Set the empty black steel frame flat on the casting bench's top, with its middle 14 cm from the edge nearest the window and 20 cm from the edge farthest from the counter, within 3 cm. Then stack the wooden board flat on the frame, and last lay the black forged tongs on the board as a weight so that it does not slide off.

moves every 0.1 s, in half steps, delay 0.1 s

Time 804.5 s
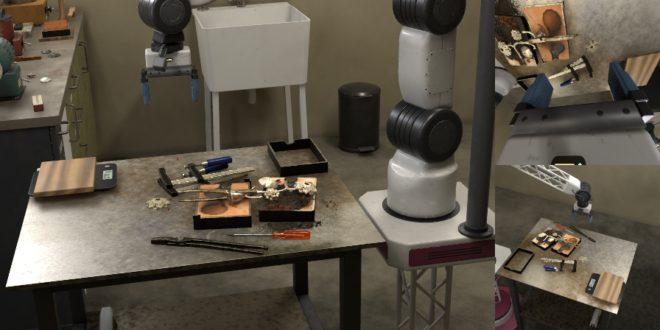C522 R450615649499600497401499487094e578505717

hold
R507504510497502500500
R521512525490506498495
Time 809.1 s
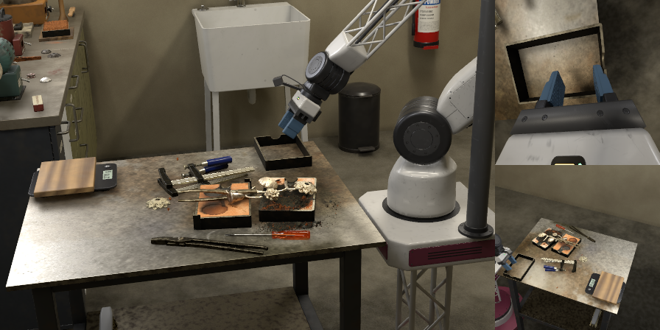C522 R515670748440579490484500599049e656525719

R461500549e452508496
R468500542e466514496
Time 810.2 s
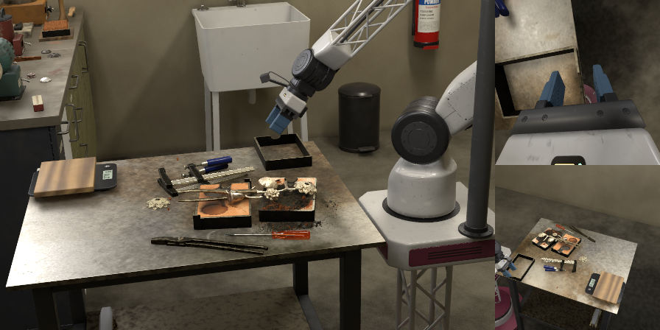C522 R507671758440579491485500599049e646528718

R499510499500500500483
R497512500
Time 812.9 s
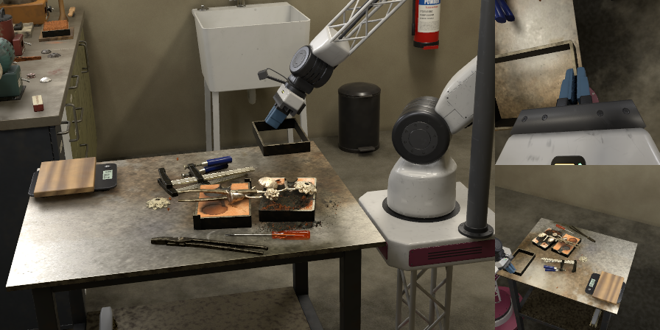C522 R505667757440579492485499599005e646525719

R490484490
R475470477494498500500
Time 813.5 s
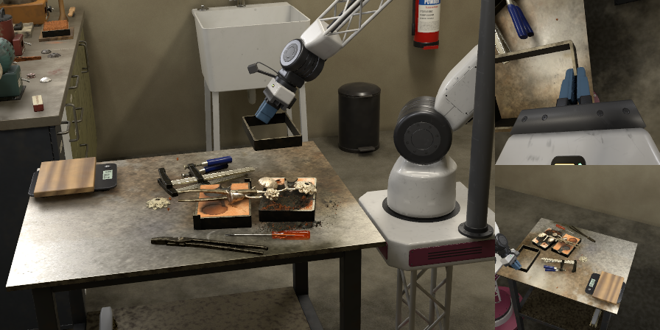C522 R495659747440579489481499598005e640518727

R423480427496494498500e430476534
R421488426494492500500
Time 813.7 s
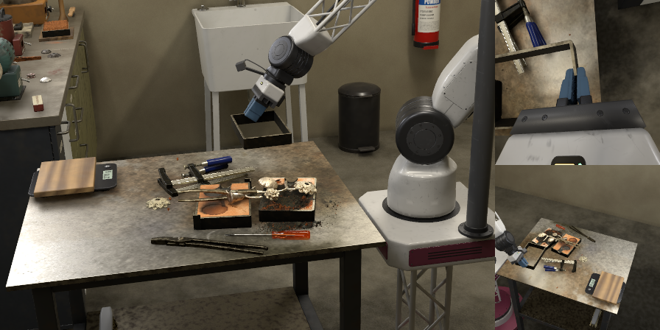C522 R487656740441580488480499598005e632514730

R421494426496492501500
R420494427497492500500
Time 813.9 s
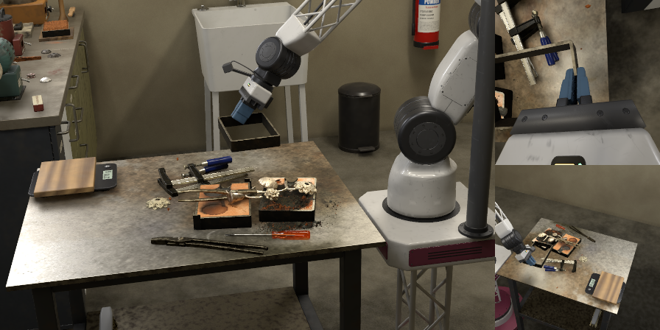C522 R478656732441579486477500597005e623513733

R420496427496492498500
R420496427494494500500
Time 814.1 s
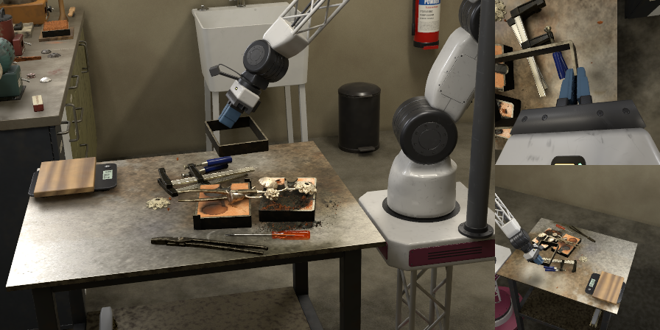C522 R469656724441580485475499597005e612511733

R421496426496494498500
R421496426497492500500
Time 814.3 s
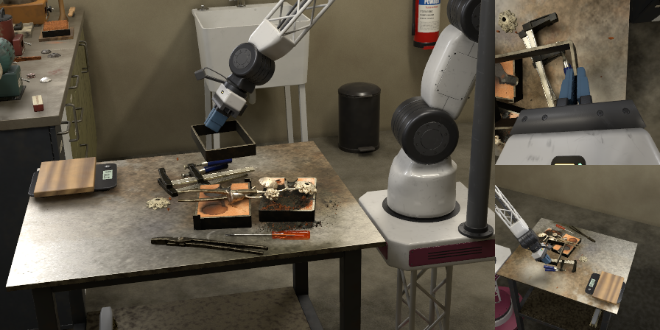C522 R463656719441579484474500596005e607510733

R420496424497492500500
R420496424496492498500
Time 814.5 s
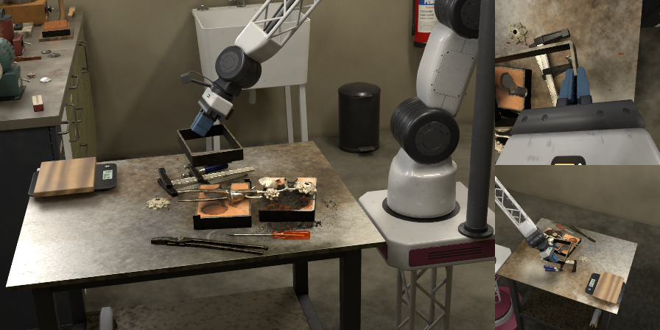C522 R452656709442579483470499596005e592509731

R420496427496494498500
R420494427494494500500
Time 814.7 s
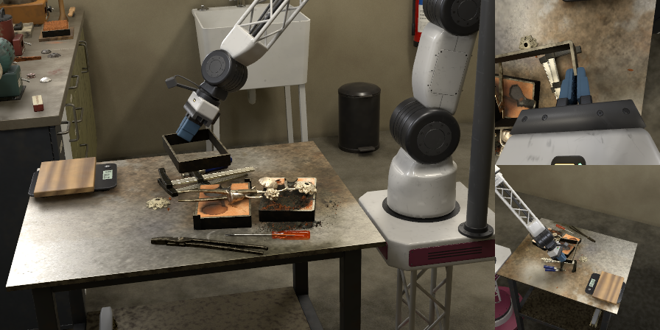C522 R446656703442580482469499595005e587508730

R421494426497494500500
R420494424497492500500
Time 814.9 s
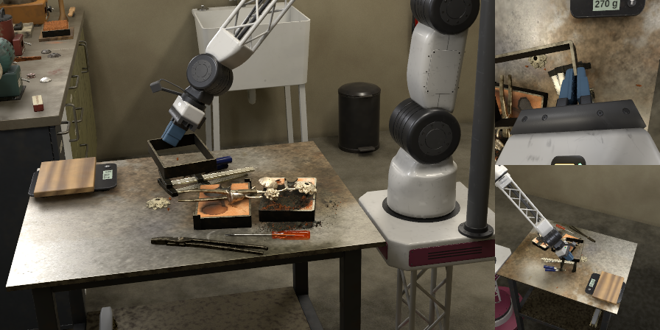C522 R435656693443579480466500594005e573509725

R417496424496492498500
R417494424496494498500
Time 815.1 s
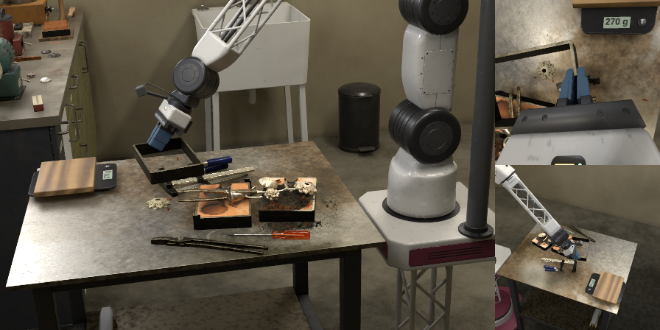C522 R429656688443579479464499593005e568509724

R421492426497494500500
R421494426497494500500
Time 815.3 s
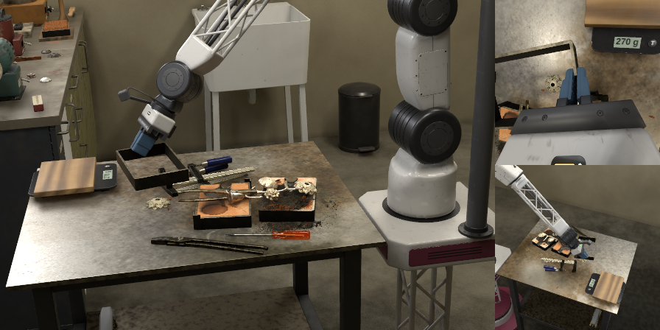C522 R420656680444579477462500593005e559510720

R420494427496494498500
R420494424496494498500
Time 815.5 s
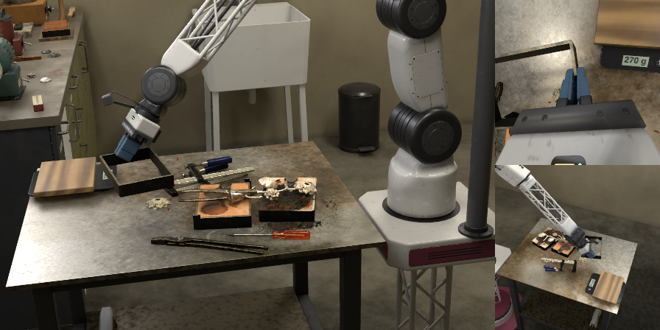C522 R409656670444579476460499592005e548513714

R421500426497494500500
R424512429497494500500
